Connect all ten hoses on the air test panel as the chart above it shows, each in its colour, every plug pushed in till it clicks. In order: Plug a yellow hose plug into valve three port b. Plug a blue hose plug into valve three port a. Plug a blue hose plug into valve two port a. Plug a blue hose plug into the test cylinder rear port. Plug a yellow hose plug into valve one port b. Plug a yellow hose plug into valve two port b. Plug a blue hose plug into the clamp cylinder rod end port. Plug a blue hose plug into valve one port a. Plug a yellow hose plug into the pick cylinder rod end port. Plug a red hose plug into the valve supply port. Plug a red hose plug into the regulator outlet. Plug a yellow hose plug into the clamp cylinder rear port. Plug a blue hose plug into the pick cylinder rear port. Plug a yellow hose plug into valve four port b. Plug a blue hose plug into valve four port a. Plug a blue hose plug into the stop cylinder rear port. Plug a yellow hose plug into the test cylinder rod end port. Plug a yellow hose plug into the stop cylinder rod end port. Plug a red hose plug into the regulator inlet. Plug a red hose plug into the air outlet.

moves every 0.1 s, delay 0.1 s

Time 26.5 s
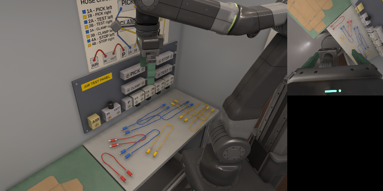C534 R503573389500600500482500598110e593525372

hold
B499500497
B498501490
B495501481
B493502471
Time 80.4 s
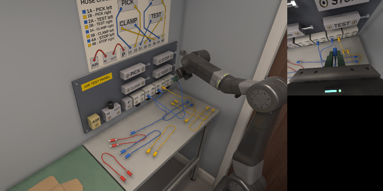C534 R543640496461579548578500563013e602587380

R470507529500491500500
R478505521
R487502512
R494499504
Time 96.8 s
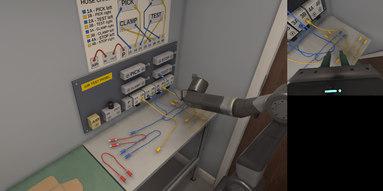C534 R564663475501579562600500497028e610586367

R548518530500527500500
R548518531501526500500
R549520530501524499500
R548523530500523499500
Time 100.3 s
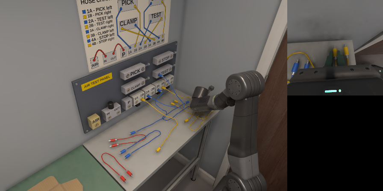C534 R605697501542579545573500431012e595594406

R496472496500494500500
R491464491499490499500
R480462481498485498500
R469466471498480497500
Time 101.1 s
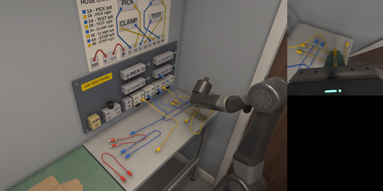C534 R587674485525578557595493468012e604586377

R454486474499471495500
R450488482499471495500
R447491494500471495500
R446495505501471496500
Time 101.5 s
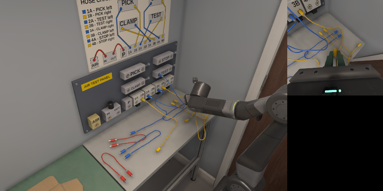C534 R568667474505578563598485511012e610586367

R447501517501472496500
R449503527502474497500
R449505533502476497500
R451506535502478497500
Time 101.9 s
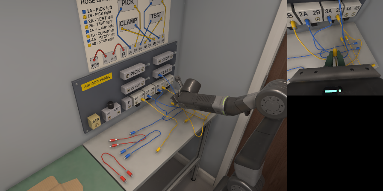C534 R545666480483577562584478550012e603586375

R456508535502485499500
R464508533502492500500
R475505524501496500500
R485503515
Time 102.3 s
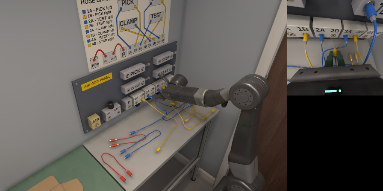C534 R525669495472576558569475567012e589590390

R494501507
hold
hold
hold
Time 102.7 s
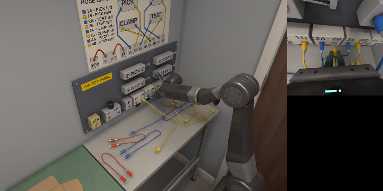C534 R521670499471576558569475568012e585592393

hold
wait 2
R500499500
R498499502500500499500
R497499504
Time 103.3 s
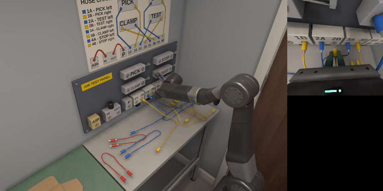C534 R521670499471576558569475568012e585592394

R497500504
R497499503
R497499503
R496499503
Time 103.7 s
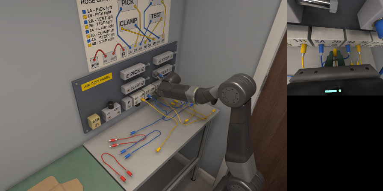C534 R520671501471577558568474568012e583593395

R496499504
R496499504
R496499504
R495499505
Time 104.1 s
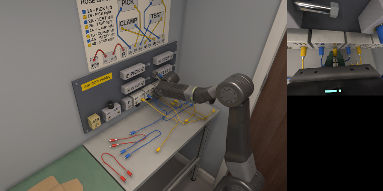C534 R518670502472577557568474568012e582593397

R494499506
R493500507
R494500507
R500500500500500500500
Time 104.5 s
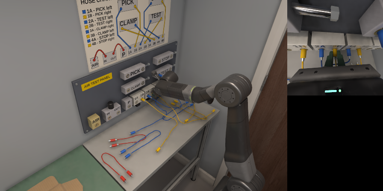C534 R517670503472577557568474568012e581594398

R500500500501500501500
hold
hold
hold
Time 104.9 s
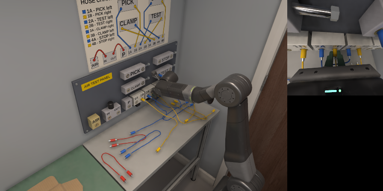C534 R517670503472577557568474568012e581594398

hold
R500499500
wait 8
R501499499500500500516
hold
hold
hold
hold
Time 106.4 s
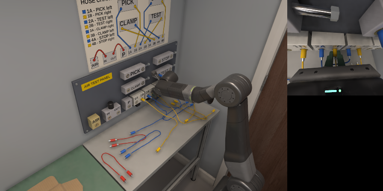C534 R517670503472577557568474568012e581594397

hold
R502497498
R505494495501500501500
R511489488501498501500
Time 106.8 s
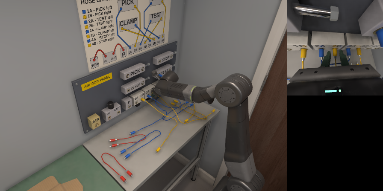C534 R518670503472577557568474568028e581594397

R517482479500493501500
R515478470499488502500
R502478461497483502500
R487483455496479502500
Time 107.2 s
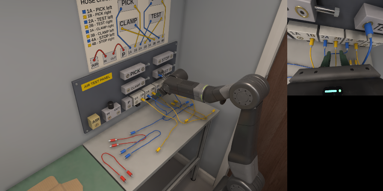C534 R523662492463577553560476577028e590590388

R475488454495475502500
R468491456495472502500
R464494458494471502500
R462497459493470502500
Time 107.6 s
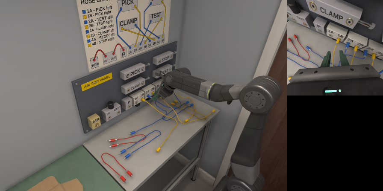C534 R512657473445578530527483595028e596588382

R461501460493470501500
R462507461494470501500
R462515462494471500500
R467526466494473499500
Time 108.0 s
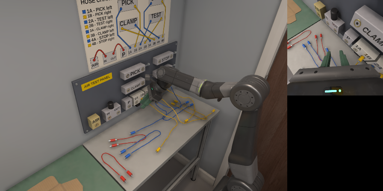C534 R495659456438578496483492598028e590589386

R474539473494475499500
R483547483496480499500
R492550492497488499500
R499542497498494500500
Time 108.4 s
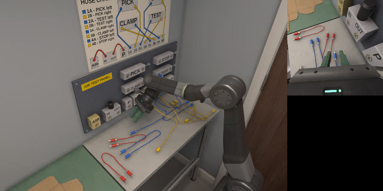C534 R485676446445578471452499588028e576595396

R501528499
R501515499
R501506500
hold
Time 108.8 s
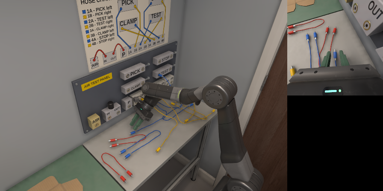C534 R485687446446578468449500586028e571598401

hold
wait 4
R501503498501501499500
R501509498
R501516498501501499500
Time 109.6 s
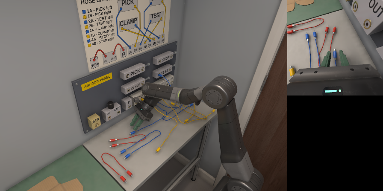C534 R485688446446578468450500586028e571598401

R501520499
R501517499500501500500
R501511500
R501505500
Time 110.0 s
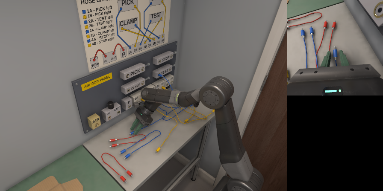C534 R486696445447579470451500587028e569600402

hold
hold
R501503500501500499472
hold
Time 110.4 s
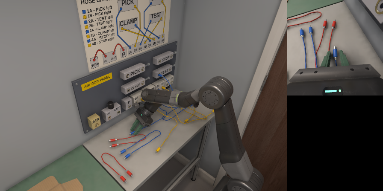C534 R486697445446579470451500587028e569600403

hold
hold
hold
hold
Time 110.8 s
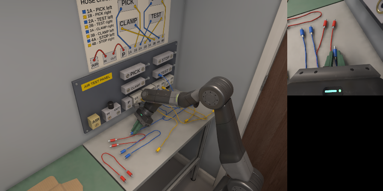C534 R486697445447579470451500587013e569600403

hold
hold
R500495501
R500487501501501500500
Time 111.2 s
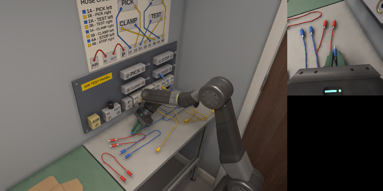C534 R486697445447579470451500587012e569600403

R503472502500506501500
R508458504500513501500
R515452510500520500500
R522453516500525499500
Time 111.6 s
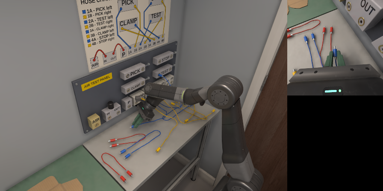C534 R488683447443579478464500593012e575596397

R526457520500528500500
R527459521501529500500
R527461522500530500500
R527462522500531500500
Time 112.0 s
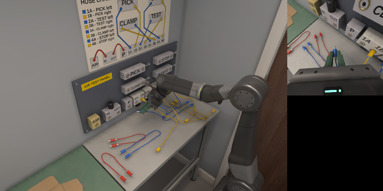C534 R499664456439579504506500600012e589589386

R527463524500530499500
R525463527501529499500
R519466531501527500500
R511471533500524500500
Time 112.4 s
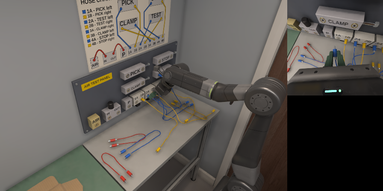C534 R509650466445579527544500590012e598587378

R498483533500519500500
R486494530501514500500
R484501522501508500500
R488502513500503500500
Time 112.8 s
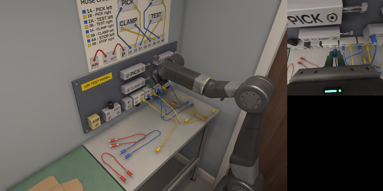C534 R509642480456579542569500573012e592588383

R494500505500501500500
R499500501
hold
hold
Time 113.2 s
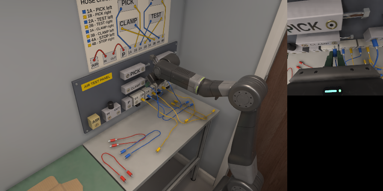C534 R506642484457579543571500570012e588590386

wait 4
R500499500
R498499502
R497499503499500499500
R497499503
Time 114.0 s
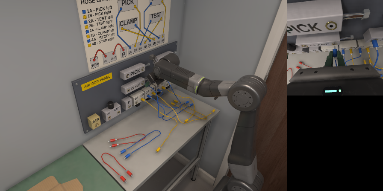C534 R505642484457580543571500570012e588590387

R497499503
R497499503
R497499503
R498499503
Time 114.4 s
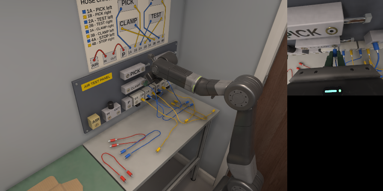C534 R504642486458580543571500570012e586591388

R497499503
R496499504
R496499504
R496499504
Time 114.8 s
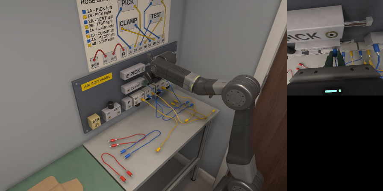C534 R503642487458581542571500570012e584591390

R495500505
R494500506
R494499506
R494499506
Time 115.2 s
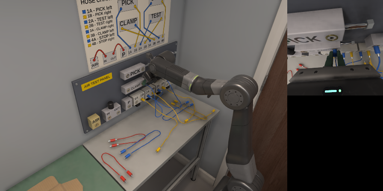C534 R502642488459581542571500570012e583592391

R500500500500500500500
R500500500501500501500
hold
R499500501501500501500
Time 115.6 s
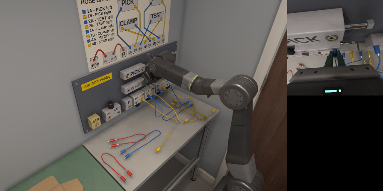C534 R502642488459581542571500570012e583592391

hold
hold
R500500500500500500500
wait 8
R501499499500500500516
hold
hold
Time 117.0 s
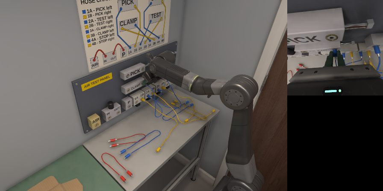C534 R502642488458581542571500570012e583592391

hold
hold
hold
R502497498
R505494495501500501500
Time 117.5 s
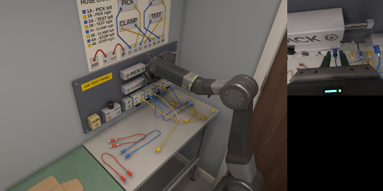C534 R502642488458581542571500570028e583592391

R511489488501498501500
R518483479501495500500
R516485471500491500500
R508495463500487500500
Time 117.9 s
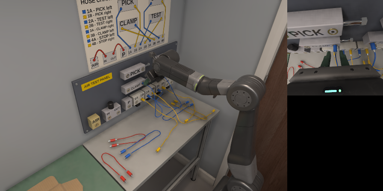C534 R506638483456580542569500573028e589589386

R497507457500483500500
R488517453500479501500
R482524454500476501500
R479526457500474500500
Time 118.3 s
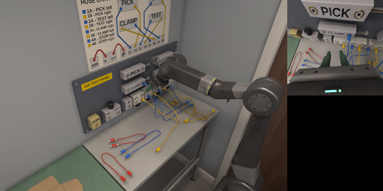C534 R506639468448580532552499585028e597587378

R477527458500473500500
R476528460499473500500
R476529461499473501500
R476530462499473501500
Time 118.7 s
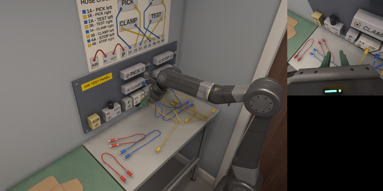C534 R495652446439579507510499599028e596587378

R476529461500473501500
R475530461500473500500
R476532462499474500500
R476535462499476501500
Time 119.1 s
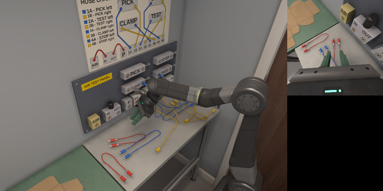C534 R485665429441579482470499595028e586589382

R479535466499480501500
R484535473499484500500
R490530483500489500500
R496521492500494500500
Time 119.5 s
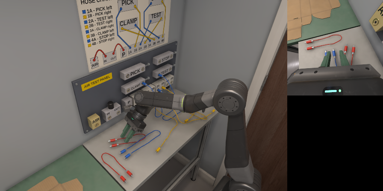C534 R475681415449578464442500581028e573594387

R501511498
R502504500500499501500
hold
R501499500500500500500
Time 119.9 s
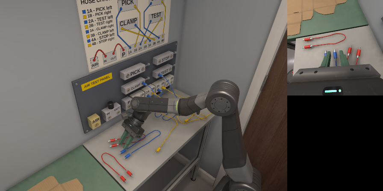C534 R474687413451578461437500578028e569596388

R501499500
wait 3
R501503499500499500500
R502509499500498499500
R503516500
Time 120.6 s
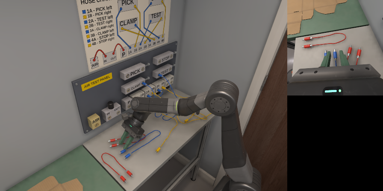C534 R474688413451578460437500577028e569596388

R502520500501499500500
R501517500
R501512500
hold
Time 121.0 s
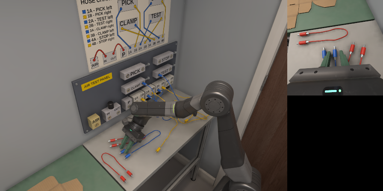C534 R474696413453579460435500576028e566598390

R501501499
R501500499500500500472
hold
hold
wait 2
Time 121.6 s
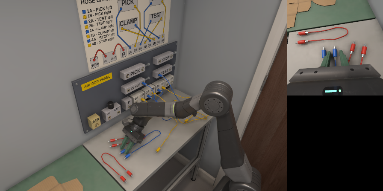C534 R475697413453579460435500576027e565598391

hold
hold
hold
R500493500
R500485501500501500500
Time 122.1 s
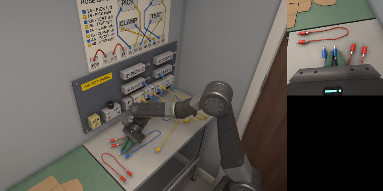C534 R475697413453579460435500576012e565598390

R503474503501506500500
R507468508502512501500
R515467519503518502500
R522471531504524502500
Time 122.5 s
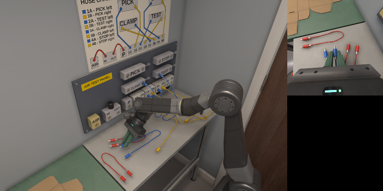C534 R477686416448579468446498584012e572594387

R526476536505528502500
R527481537505530502500
R527485538506531501500
R526488538506531500500
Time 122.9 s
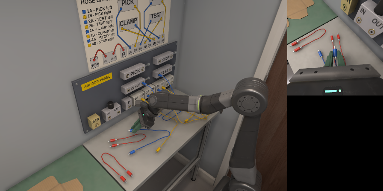C534 R488676432438578498485491599012e587589380

R524490535506529500500
R521491533505527500500
R519491533505526499500
R517492535505525498500
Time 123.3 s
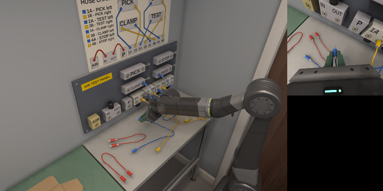C534 R498672447444578529527484595012e595587376

R513493541505526498500
R509495546505526498500
R497498542504522498500
R487502535503517498500
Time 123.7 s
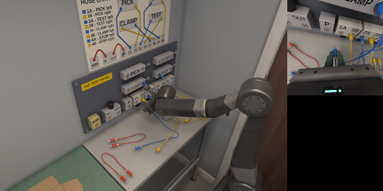C534 R503669465462577552560477577012e591588379

R485504525502511498500
R488503515
R494500506
hold
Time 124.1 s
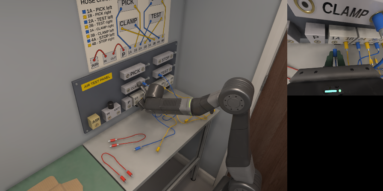C534 R497671475471576558569474568012e579592386

hold
hold
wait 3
R500499501
R499499502499501500500
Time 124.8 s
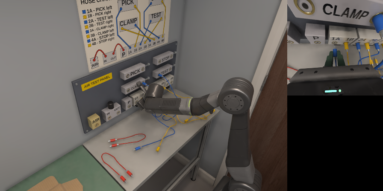C534 R497670475471576558568474568012e579592386

R498500503
R497500503
R497499503
R497498503
